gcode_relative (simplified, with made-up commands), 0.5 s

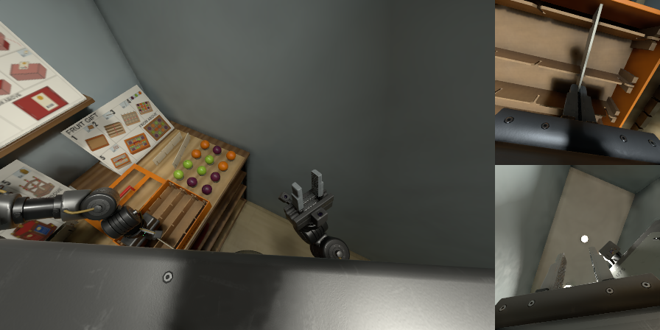R 286 -109 481, 18 30 94, -56 82 -15, 40. L 235 390 67, -1 0 -100, -91 42 1, 2. Base. Camera 121 4 783, 56 3 -83, 5 -100 0

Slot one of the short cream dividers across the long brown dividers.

T2 G91 G1 X-0.1 Y-0.4 Z-1.6 A0.0 B0.0 C0.0 S0.0
